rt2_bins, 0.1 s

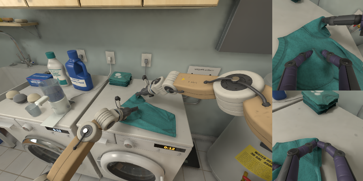R 684 -57 57, 64 39 -66, 52 -85 0, 0, tips 0 -9 145, 0 5 144. L 571 -7 24, 71 -47 -52, -19 -85 49, 22, tips 0 19 146, 0 -20 147. Base. Head -3 36. Camera 114 -5 491, 81 -4 -58, -5 -100 0

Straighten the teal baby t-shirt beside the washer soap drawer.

0 128 128 128 128 128 128 255 128 128 128 128 128 128 129 130 129 135 126 123 200 128 128 128 128 128 128 128 128 128 128 128
